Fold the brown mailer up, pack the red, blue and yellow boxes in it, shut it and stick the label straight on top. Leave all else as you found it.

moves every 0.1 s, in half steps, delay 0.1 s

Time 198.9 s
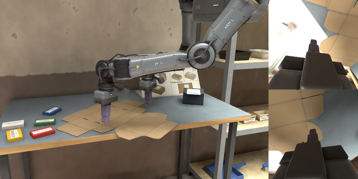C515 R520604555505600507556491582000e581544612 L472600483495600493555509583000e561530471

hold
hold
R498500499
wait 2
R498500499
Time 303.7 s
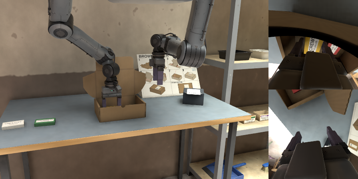C515 R533579568500600500487500599091e556531486 L473613549500600500595500530067e427503507

L500428500501506498500e462468510
L497436501500518500500
L498462499499530502470
L503476499500536500500
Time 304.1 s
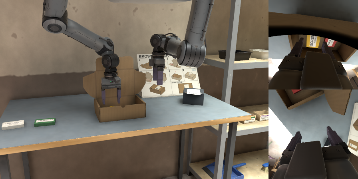C515 R533579568500600500487500599091e556530486 L472601549500600500598500520067e421498508

L500476500500538500500
L497476498500538500500
L501478496500536500500
L501480491499536502500
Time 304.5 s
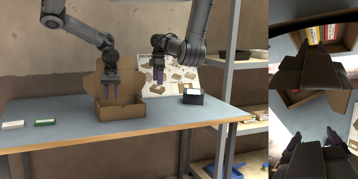C515 R533579568500600500487500599091e556530486 L472596549500600501600500492037e418494510

L500484486499536502500
L499488480498536499500
L497494476498536499500e486486503
L497498476500536500500e489488502
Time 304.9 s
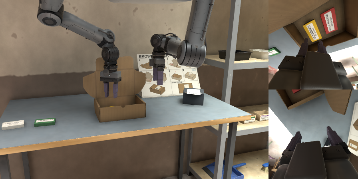C515 R533579568500600500487500599091e556530486 L472593545500600500593500464037e416491511

L499500477500536500500e490490500
L500502476500534500500
L500500476500536500500
L500500476500536500500
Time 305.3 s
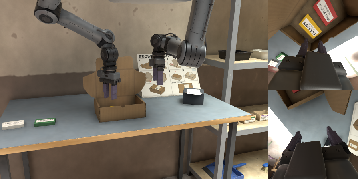C515 R533579568500600500487500599091e556530486 L472593540500600500580500440037e413489511

L499500477500536500500
L500500476500536500500
L498500474500536500500
L499500477500536500500
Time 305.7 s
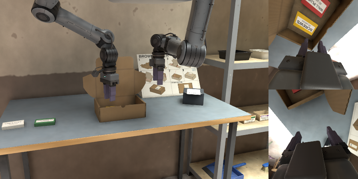C515 R533579568500600500487500599091e556530486 L472593534500600500560500420037e411487511

L499500477500536500500e497488505
L499500477500536500500
L499504477499532502500
L498524484499520502500
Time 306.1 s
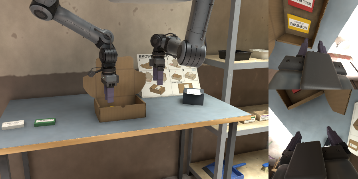C515 R533579568500600500487500599091e556530486 L471593529500600500535500406037e410485512

L501542496
L500550500
L500548500
L500528500
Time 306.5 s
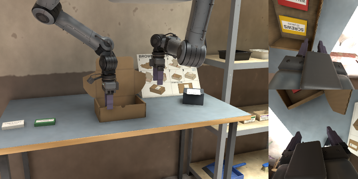C515 R533579568500600500487500599091e556530486 L471602528499600500530500405037e413489511

L500508500
hold
hold
R500502500
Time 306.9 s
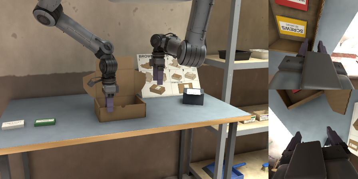C515 R533579568500600500487500599091e556530486 L471604528499600500530500405037e414491510

L500502500e502494501
Re512488503 Le506490502
Re518480505 Le508486498
R500502500e524474507 Le511484495
